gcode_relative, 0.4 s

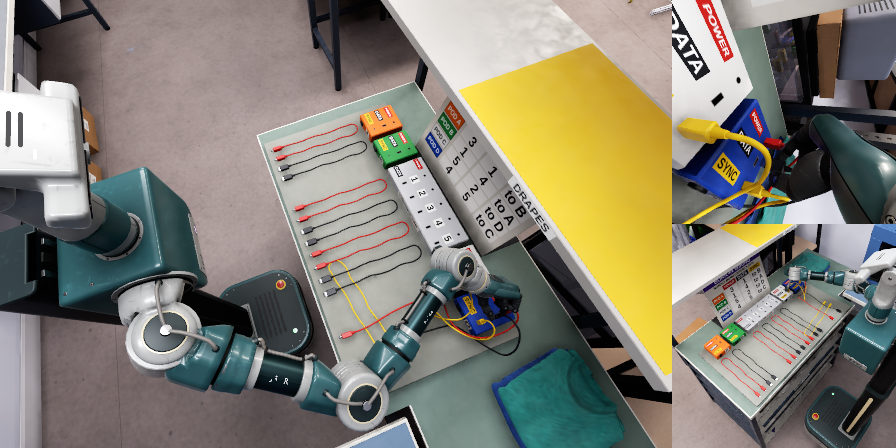R 696 -336 910, -2 -70 -71, 100 -2 -1, 6, tips 17 31 125, 16 59 125, 7 45 64, -10 43 57, -22 41 51. Base. Camera 334 -294 1723, 9 37 -92, 93 -36 -5

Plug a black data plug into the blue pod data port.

G91 G1 X0.0 Y-1.0 Z-4.5 A-2.1 B0.6 C-1.8 S0.0
